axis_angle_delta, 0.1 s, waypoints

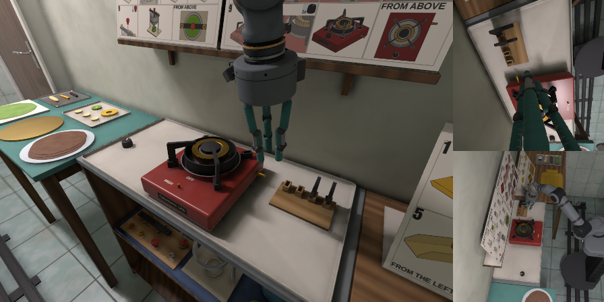R 614 -238 178, 18 -8 -98, -87 -48 -12, 28. Base. Camera 250 -372 434, 69 46 -56, 56 -83 0

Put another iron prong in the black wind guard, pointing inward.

position: 1.1 -3.6 -1.0; rotation: -0.15 -0.22 0.96 21.2; gripper: 2.8
base: 0.0 0.0 0.0
